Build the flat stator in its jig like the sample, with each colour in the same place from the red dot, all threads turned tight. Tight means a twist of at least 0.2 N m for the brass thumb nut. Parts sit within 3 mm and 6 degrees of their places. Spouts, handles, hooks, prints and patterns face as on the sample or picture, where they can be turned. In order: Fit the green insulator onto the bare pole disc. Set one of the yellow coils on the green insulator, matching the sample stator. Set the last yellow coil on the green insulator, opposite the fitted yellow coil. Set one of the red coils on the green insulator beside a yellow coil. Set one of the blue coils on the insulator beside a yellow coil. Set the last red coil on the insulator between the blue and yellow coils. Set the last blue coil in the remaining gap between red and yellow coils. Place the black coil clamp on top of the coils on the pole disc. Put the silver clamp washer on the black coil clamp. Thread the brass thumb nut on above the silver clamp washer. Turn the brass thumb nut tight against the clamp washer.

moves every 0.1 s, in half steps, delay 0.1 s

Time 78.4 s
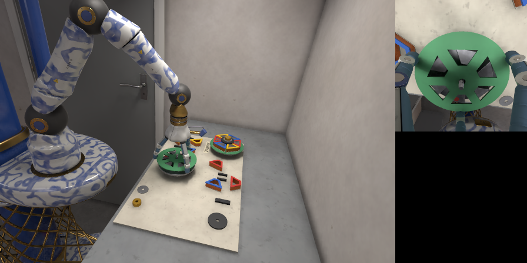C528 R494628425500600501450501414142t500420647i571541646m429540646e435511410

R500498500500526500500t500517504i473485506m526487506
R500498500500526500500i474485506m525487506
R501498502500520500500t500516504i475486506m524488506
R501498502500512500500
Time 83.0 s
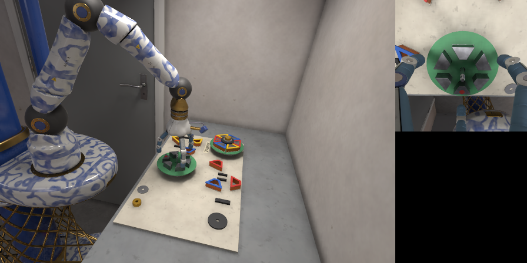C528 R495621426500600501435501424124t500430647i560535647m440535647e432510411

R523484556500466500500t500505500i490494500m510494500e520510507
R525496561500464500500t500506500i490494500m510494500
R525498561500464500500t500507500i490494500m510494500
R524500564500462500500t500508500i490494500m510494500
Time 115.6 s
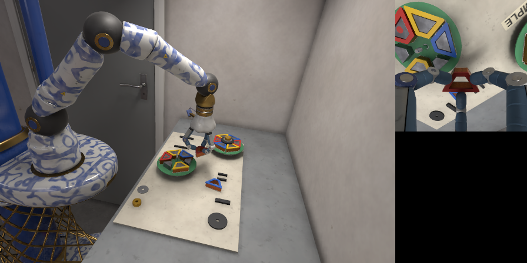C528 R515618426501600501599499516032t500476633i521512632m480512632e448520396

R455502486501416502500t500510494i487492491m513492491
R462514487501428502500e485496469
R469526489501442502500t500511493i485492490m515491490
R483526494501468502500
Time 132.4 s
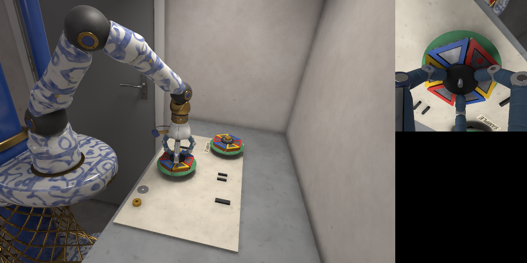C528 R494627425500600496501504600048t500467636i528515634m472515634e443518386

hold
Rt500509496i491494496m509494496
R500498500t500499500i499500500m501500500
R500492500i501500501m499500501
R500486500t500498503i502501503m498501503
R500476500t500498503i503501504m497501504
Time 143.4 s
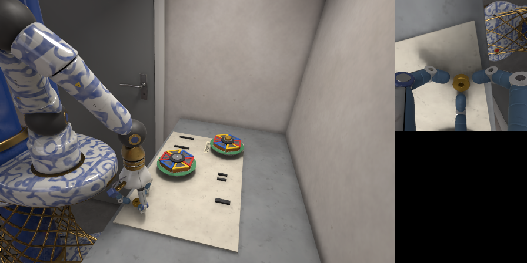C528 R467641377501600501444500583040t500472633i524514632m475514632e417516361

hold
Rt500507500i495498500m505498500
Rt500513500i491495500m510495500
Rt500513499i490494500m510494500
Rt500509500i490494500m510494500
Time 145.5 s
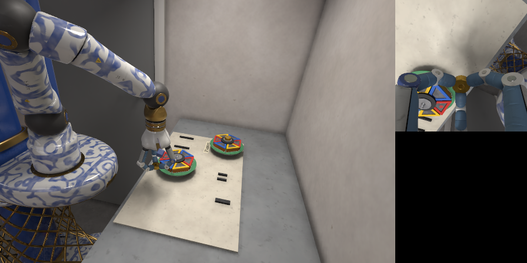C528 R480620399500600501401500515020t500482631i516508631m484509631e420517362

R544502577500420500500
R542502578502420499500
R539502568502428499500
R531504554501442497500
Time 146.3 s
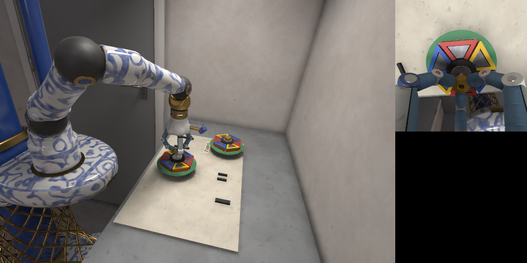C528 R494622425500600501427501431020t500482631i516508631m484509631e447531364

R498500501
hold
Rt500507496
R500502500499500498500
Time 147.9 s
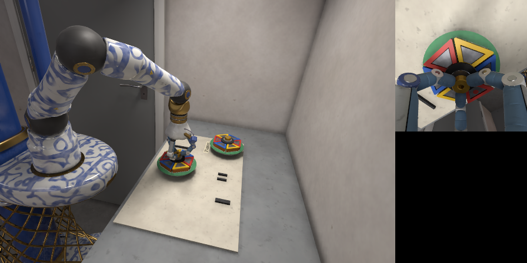C528 R494625425501600501400501497021t500482631i516508631m484508631e446527370

R500500500500604500500
R500500500500604500500
R500500500498606501500
R500500500499606503500
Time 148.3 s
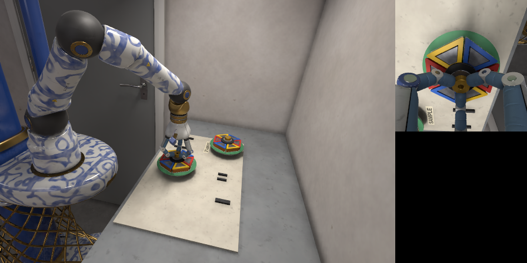C528 R494625425501600501427500568021t500482631i516508630m484508631e442520378

R500500500500604500500
R500500500500604500500
R500500500500606500500
R500500500500606500500
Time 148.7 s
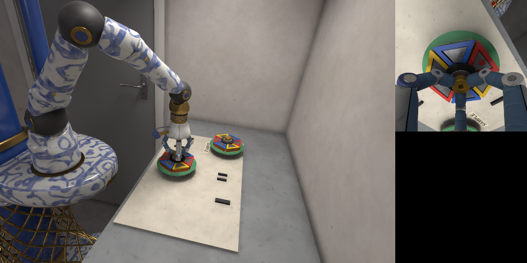C528 R494626425500600501497499600021t500482631i516508631m484508631e440516386

R500500500500604500500
R500500500500604500500
R500500500500606500500e494494522
R500500500500606500500
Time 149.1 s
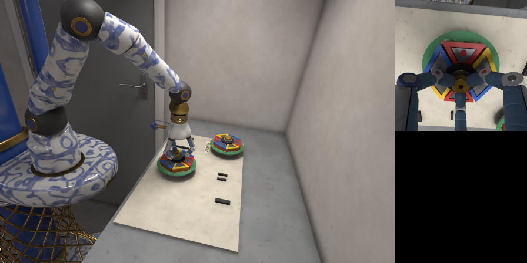C528 R494626425500600501575499566021t500482631i516508631m484508631e438513394

R500500500500604500500
R500500500500604500500
R500500500500606500500
R500500500500606500500
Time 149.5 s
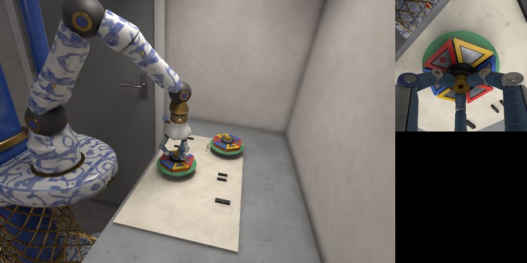C528 R494626425500600501600499503021t500482631i516508631m484508631e437512398

R500500500500604500500
R500500500500604500500
R500500500500606500500
R500500500500606500500
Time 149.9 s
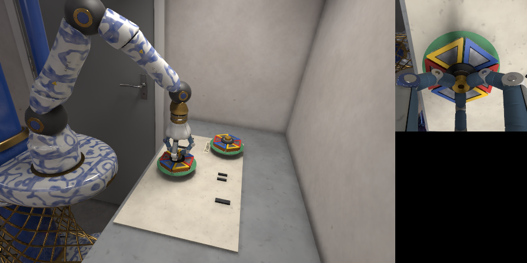C528 R494626425500600501565501424021t500482631i516508631m484508631e435511405

R500500500499604498500
R500500500499604498500m515489488
R500500500500606500500
R500500500500606500500
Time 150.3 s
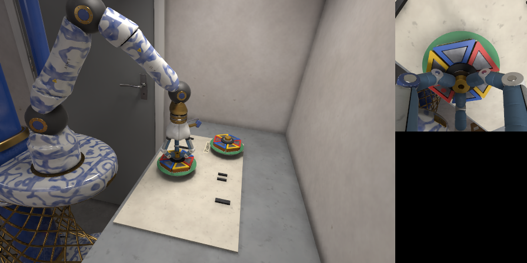C528 R494626425501600501503501400021t500482631i516508631m484508631e434510408

R500500500500604500500
R500500500500604500500e499500513
R500500500500606500500
R500500500500594500500
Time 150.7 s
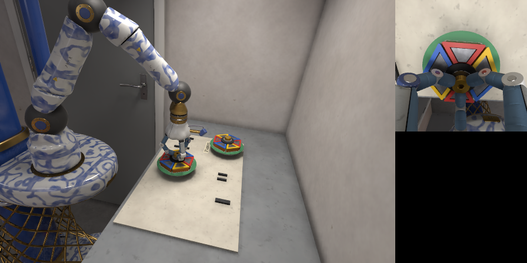C528 R494626425501600501431501428021t500481631i516508631m484508631e433510412

R500500500500574500500
R500500500498548501500
R500500500498522501500
Rt500510495i485491489m513490490
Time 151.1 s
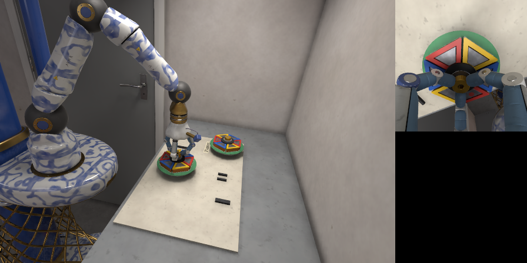C528 R494626425500600501405501468021t500481631i516508631m484508631e433510415

Rt500506497i489493492m510492493
hold
R500500500500504500500t500503498i494497496m505496496
R500498500500510500500t500501500i499500500m501500500e497502510
R502498499500496500500t500499500i501501500m499501500e496502512
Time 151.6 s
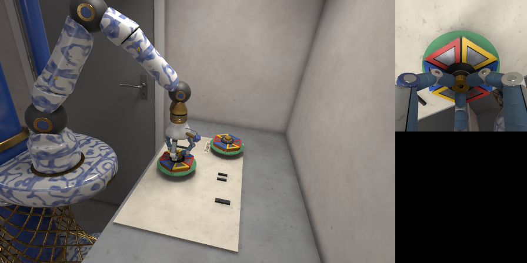C528 R494626425501600501404501471021t500481631i516508631m484508631e433510416

R500498500500470500500t500499500i501501500m499501500e498500505
R500498500500440500500t500498500i501501500m498501500
R500500500500414500500t500497500i502501500
R500500500500400500500t500497499i503501499m498502499
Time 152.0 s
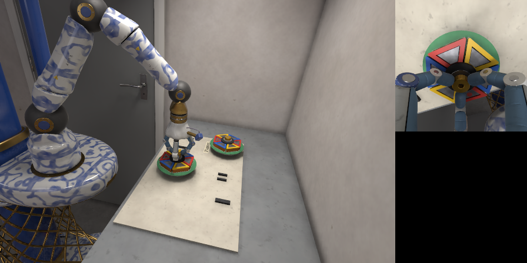C528 R494626425501600501418501443026t500479631i518510631m481509631e433510415

R500500500500396500500t500498500m498501500
R500498500500396500500t500498501i502501501m498502501
R500498500500396500500i501502501
R499500498500396500500i501502502
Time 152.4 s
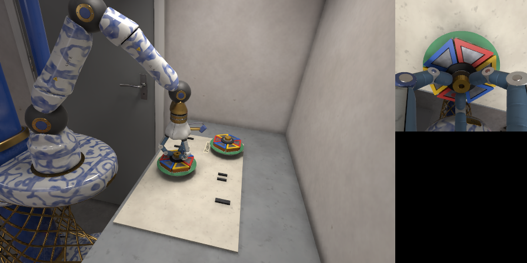C528 R494626425501600501471501404031t500476631i521510631m480511631e433510412

R500500500500394500500m499501501
R500500500500394500500
R500500500501396502500
R500500500501396502500
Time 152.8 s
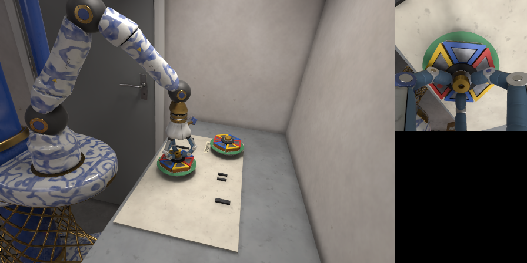C528 R494626425501600501548500412033t500475632i522512633m479512632e434510408

R500500500500396500500
R500500500500396500500
R500500500500396500500
R500500500500396500500
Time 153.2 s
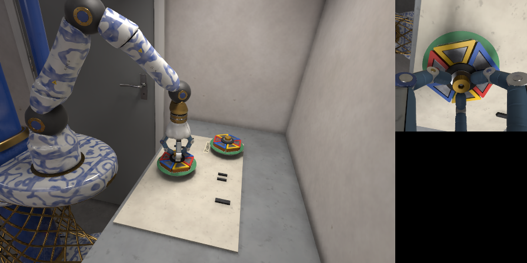C528 R494626425501600501596500471034t500475632i522512633m479512633e435511404

R500498500500396500500e508504471
R499498498501394502500
R499500498501394502500
R500500500500396500500
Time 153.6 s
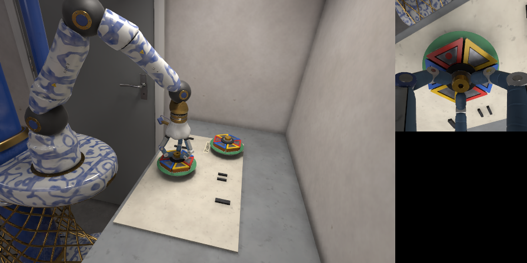C528 R494625425500600501583499556034t500475632i522512633m479512633e437512397

R501498502500396500500
R500498500500396500500
R500500500500396500500
R500500500500396500500
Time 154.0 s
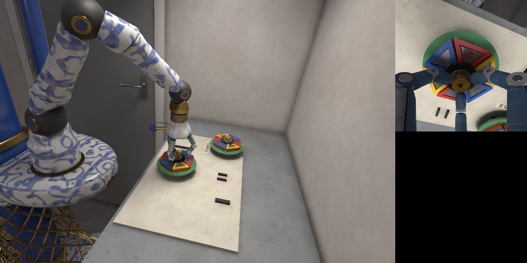C528 R494625425500600501529499596034t500475632i522512633m479512633e438513394

R500500500500396500500
R499500498500396500500
R499500498500396500500e510516461
R500500500500396500500
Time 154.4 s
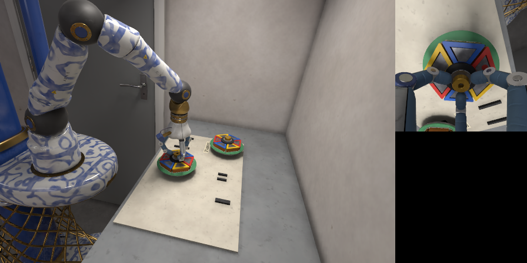C528 R494625425500600501445500583034t500475632i522512633m479512633e440516385

R500500500500396500500
R498500501500394500500
R500500500500394500500
R500500500500396500500e515534453
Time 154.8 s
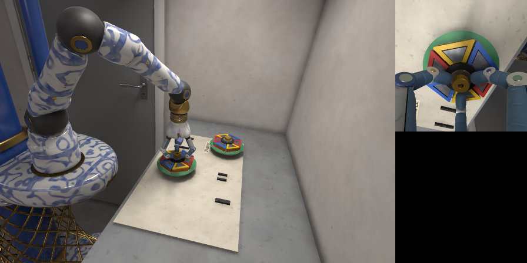C528 R494625425501600501402500519034t500475632i522512633m479512633e442520378

R500500500500396500500
R499500498500406500500
R500500500500426500500
R500500500500452500500
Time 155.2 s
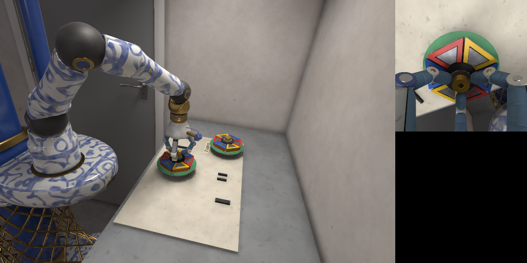C528 R494625425501600501410501455034t500475632i522512633m478512633e445526371

hold
R500500500500496500500
hold
hold
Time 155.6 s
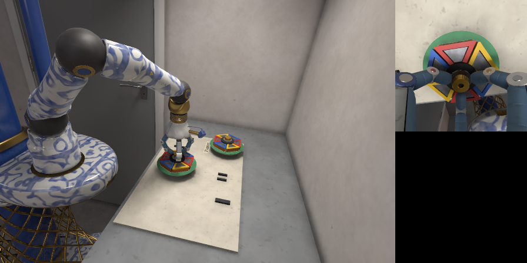C528 R494625425501600501422501437034t500475632i522512633m478512633e446528369

R500500500501502502500t500506500i495497500m505498500
R498502501501506502500t500511500i490494500m510495500
R500502500501524502500t500511501i489494500m510494500
R500500500500548500500t500501499i496498497m504498497
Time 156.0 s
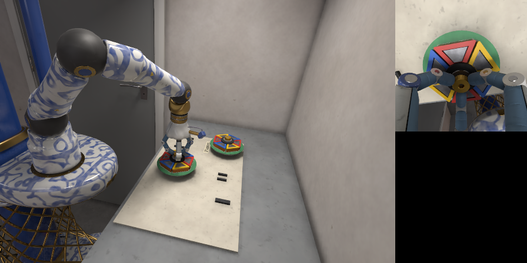C528 R494625425500600501420501440022t500481633i517509634m484510633e446528369

R500500500500574500500t500506493i488494489m511493489
R498502501500594500500t500513488i481489482m518489482
R500500500500602500500m518489484
R500498500500604500500
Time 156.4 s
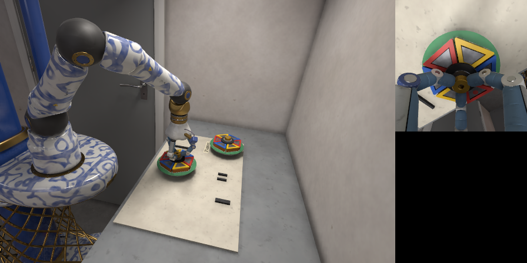C528 R494626425500600502400500495021t500481631i516509632m484509632e444524374

R500498500500606500500
R500498500500604500500
R500498500500604500500
R498498501500604500500
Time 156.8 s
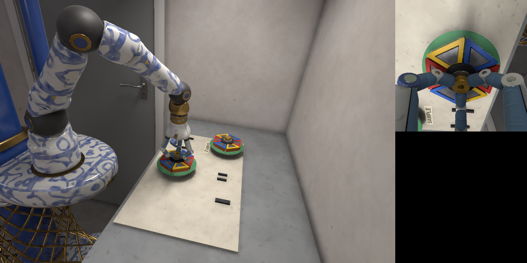C528 R494626425501600502432499573021t500482631i516509632m484509632e440517384

R498498501498604501500e491486530
R500498500498604501500
R500498500500604500500
R500498500500604500500
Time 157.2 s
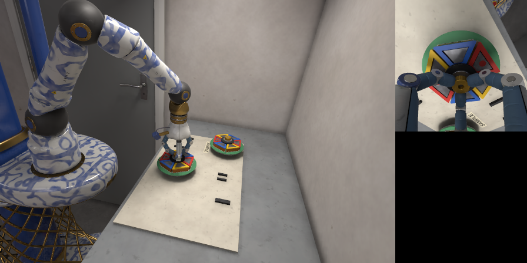C528 R494626425501600501494499600021t500481631i516509632m484509632e439515389

R500498500500604500500
R500496500500604500500
R500496500500604500500
R500498500500604500500
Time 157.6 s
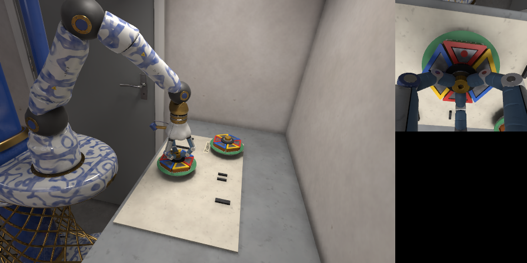C528 R494626425501600501573499569021t500481631i515509632m484509632e437512397

R500498500500604500500i483488485m519490485
R500496500500604500500
R500496500500604500500
R500498500500604500500
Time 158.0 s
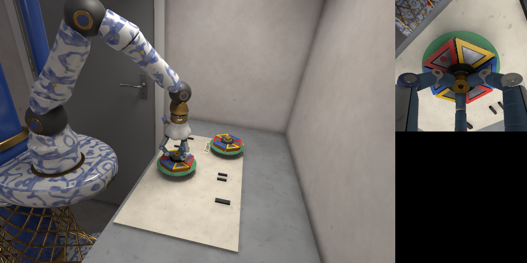C528 R494626425500600501600500507021t500481631i516509632m484509632e436512401

R500498500499604498500
R500496500499604498500
R500496500500604500500
R500498500500604500500
